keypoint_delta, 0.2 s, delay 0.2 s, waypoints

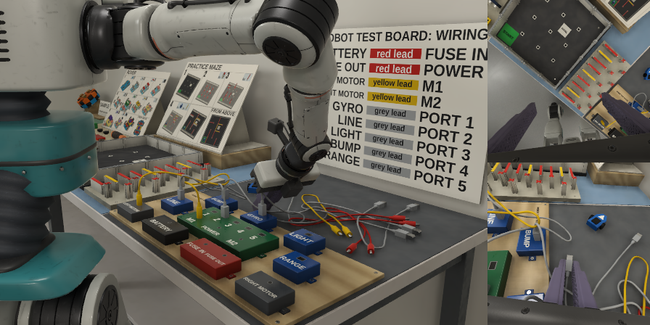R 39 346 954, -31 71 63, 90 0 44, 13. L -353 33 1165, 0 100 0, 100 0 -4, 128. Base. Camera 364, 0 25 97, 100 0 0

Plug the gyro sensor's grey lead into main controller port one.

R501485499510498507487498496 L499500500 B500500500
